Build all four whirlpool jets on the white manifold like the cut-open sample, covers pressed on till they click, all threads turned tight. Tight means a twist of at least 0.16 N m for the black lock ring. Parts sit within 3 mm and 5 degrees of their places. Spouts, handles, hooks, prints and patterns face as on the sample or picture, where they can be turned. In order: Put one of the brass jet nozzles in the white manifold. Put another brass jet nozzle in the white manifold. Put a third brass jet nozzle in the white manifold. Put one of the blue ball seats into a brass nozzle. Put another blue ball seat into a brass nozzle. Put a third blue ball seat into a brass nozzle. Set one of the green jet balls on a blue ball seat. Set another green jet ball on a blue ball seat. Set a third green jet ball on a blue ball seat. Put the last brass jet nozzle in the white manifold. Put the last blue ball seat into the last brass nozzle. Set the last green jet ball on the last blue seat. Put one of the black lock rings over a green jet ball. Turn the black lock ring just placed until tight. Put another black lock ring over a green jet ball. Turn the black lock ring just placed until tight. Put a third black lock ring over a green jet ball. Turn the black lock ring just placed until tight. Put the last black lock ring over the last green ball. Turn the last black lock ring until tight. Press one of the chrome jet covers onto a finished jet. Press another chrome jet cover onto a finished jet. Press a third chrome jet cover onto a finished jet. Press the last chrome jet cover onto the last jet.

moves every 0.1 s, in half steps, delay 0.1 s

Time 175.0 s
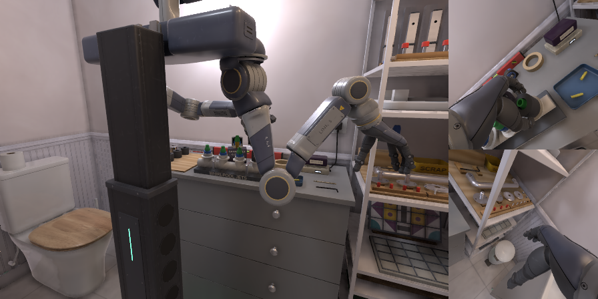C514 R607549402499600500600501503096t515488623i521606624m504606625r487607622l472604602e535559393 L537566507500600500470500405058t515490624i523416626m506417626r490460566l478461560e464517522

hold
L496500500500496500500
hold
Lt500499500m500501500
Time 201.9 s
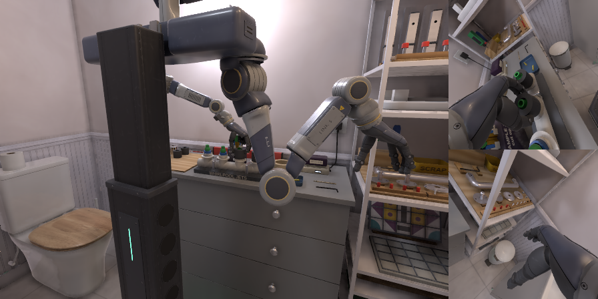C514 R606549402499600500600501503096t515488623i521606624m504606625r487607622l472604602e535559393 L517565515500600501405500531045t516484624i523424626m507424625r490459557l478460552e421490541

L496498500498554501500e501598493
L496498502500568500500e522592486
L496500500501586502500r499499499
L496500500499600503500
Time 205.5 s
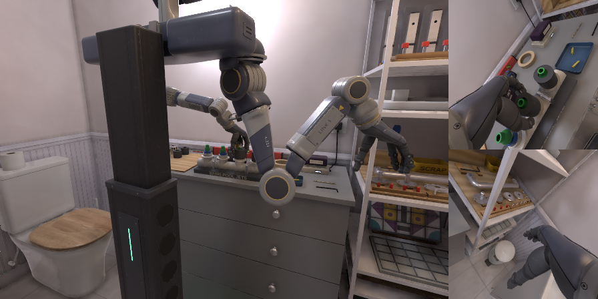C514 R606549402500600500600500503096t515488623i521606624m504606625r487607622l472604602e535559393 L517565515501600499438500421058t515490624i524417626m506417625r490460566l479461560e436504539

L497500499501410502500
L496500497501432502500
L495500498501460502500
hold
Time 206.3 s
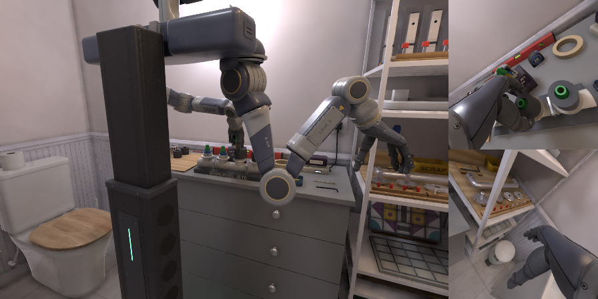C514 R606549402500600500600500503096t515488623i521606624m504606625r487607622l472604602e535559393 L517565515500600500486500401057t515489624i524417626m506418625r490460566l479461560e450509533

Lt500495500i500505500m500505500
L496498500499502498500t500496500i500505500m500505500
L496498500499506498500t500501500i500505500m500505500
L497498499500514500500i500505500m500505500e490488507
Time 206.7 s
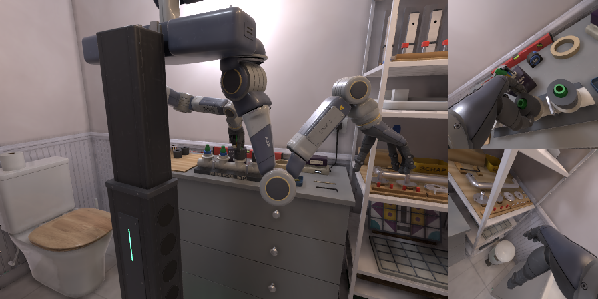C514 R606549402499600500600501503096t515488623i521606624m504606625r487607622l472604602e535559393 L517565515500600500482500402048t515486624i524423626m506423625r490460566l479461560e448509534

L497500499500536500500t500497500i500501500m500501500
L498500496500562500500t500489499i499502499m500502499r500500498l500500498
L496498497500584500500t501484498i499505499m500504499r500500497e422470528
L497498499500598500500t501485498i499507499m500506498r500500497l501500497
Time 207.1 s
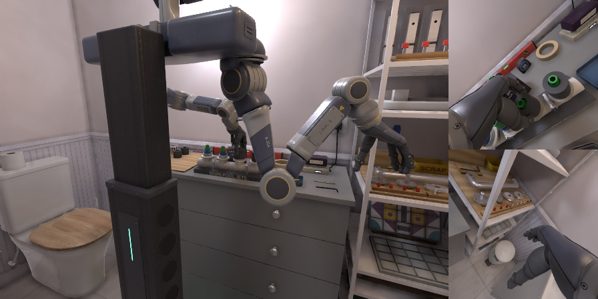C514 R606549402499600500600501503096t515488623i521606624m504606625r487607622l472604602e535559393 L517565515500600500442500419046t515485624i524424625m506424625r490460564l479461558e437504538

L497498499500602500500t501485498i499508499m500508498r500500497e410458521
L497500499499598498500t500485498r500500497l501499497
L497500499499584498500i499509499r500500497e454436507
L496498500499566498500r500500497l500500498
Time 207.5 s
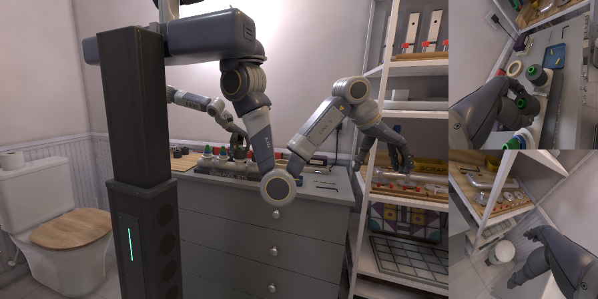C514 R606549402500600500600500503096t515488623i521606624m504606625r487607622l472604602e536559393 L517565515500600500403500478045t515484624i524424625m506424625r490460560l479460555e422493541

L496500500498556501500t500486498r500499497l500500498
L497500499498554501500
L496498502500554500500
L496498502500554500500r500499498l500499498e491552500
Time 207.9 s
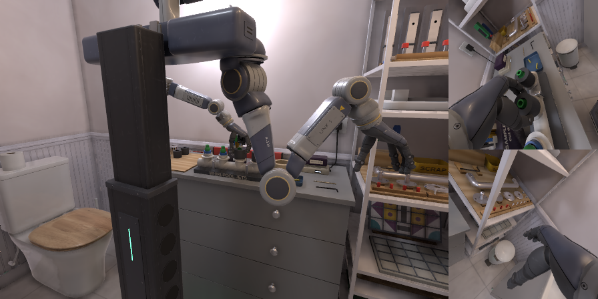C514 R607549402499600500600501503096t515488623i521606624m504606625r487607622l472604602e535559393 L517565515500600500402500520045t515484624i524424626m506424625r490459558l479460553e421488541

L498498501500554500500e494584496
L498498501500558500500e502596490
L498498501500574500500t499486498r499498499l500499499e527600482
L496500500500590500500
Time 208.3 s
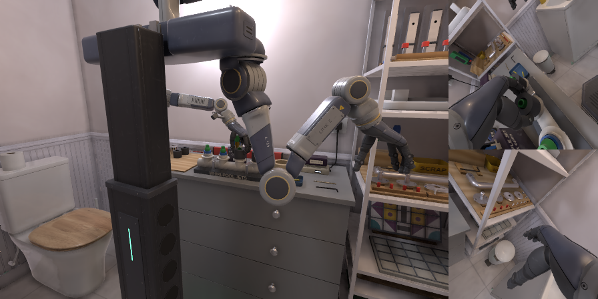C514 R606549402500600500600500503096t515488623i521606624m504606625r487607622l472604602e535558393 L517565515500600500422500563045t516484624i524424626m506424625r490458556l478459551e422508539

L496500500500600500500
L496500502500606500500
L496500502500592500500e595482483
L496500500503570501500
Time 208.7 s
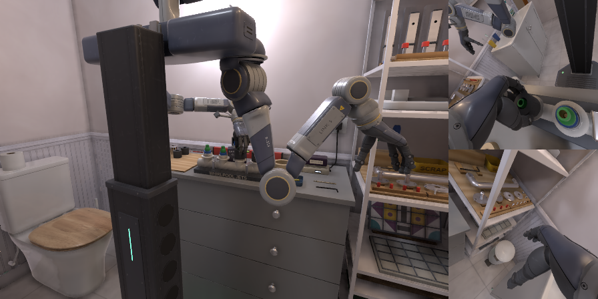C514 R607549402499600500600501503096t515488623i521606624m504606625r487607622l472604602e535559393 L517565515500600499484501599045t515484624i524424626m506423625r490457556l478458551e441510536

L496498500503542501500
hold
hold
L496498502500498500500t500488499i499507499m500507499
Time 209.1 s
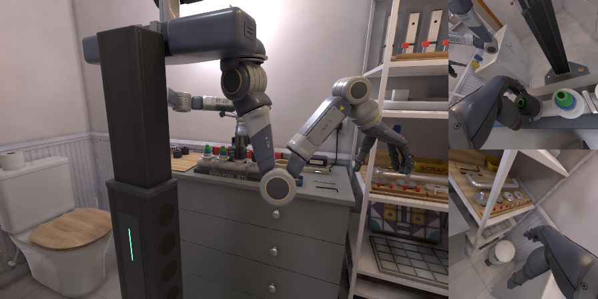C514 R606549402499600500600501503096t515488623i521606624m504606625r487607622l472604602e535559393 L517565515500600500503500600045t514484624i524424626m506423625r490457556l478458551e446508535

L498500501500496500500t500495500i500503500m500503500
Lt500501500i500499500m500499500
L498500501502498499500t501502500i500498500m500498500
L498500501500492500500t501503500i500497500m500497500
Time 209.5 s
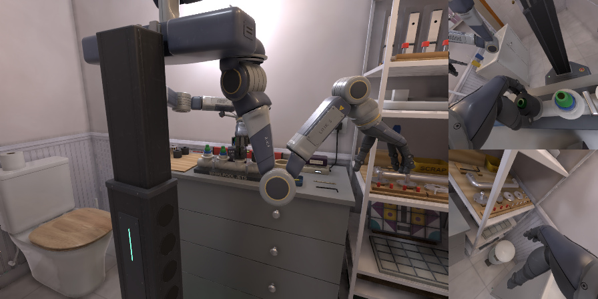C514 R606549402500600500600500503096t515488623i521606624m504606625r487607622l472604602e535559393 L517565515500600500501500600049t514485625i524422626m506421626r490457556l478458551e446509535

L497498499500484500500t500504500i500497500m500497500
L497498499500464500500t500505500i499495500m500496500r500502504l500501503
L496500500500440500500t500503500r500501504e443508516
L495500498500416500500i500498500r500502507l501502506
